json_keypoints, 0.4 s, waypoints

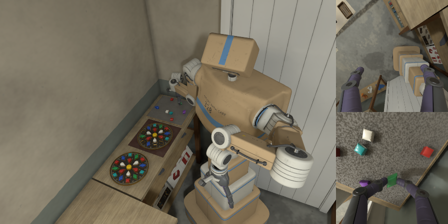R -57 -611 812, -1 -1 -100, -57 -82 1, 17, tips 0 -17 146, 0 17 146. L 312 264 1110, 0 0 -100, 0 -100 0, 126, tips 0 75 146, 0 -74 147. Base. Camera 662 647 2001, -33 -68 -66, -84 52 -12
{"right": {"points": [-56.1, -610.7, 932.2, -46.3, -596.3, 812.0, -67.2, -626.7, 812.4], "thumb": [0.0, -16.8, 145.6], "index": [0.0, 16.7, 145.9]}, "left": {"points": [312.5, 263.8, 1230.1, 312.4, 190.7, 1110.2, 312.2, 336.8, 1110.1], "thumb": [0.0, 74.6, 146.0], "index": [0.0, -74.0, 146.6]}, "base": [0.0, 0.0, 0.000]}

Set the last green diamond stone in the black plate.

{"right": {"points": [94.5, -581.0, 941.4, 102.5, -572.9, 821.4, 87.3, -589.1, 821.3], "thumb": [0.0, -6.8, 141.9], "index": [0.0, 1.7, 140.5]}, "left": {"points": [312.6, 264.0, 1230.0, 312.7, 190.7, 1110.2, 312.4, 336.8, 1109.9]}}
